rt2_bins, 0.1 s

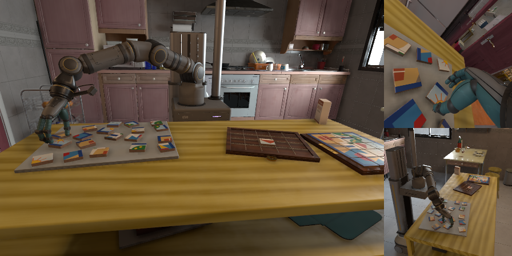R 510 -457 859, 1 0 -100, 94 -35 1, 50, tips 13 8 105, 18 71 106, 3 71 105. Base. Camera 1129 -132 1095, -94 12 -33, 12 99 2

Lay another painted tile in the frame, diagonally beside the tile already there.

0 128 129 127 128 128 128 93 128 128 128 128 128 128 128 128 128 128 128 128
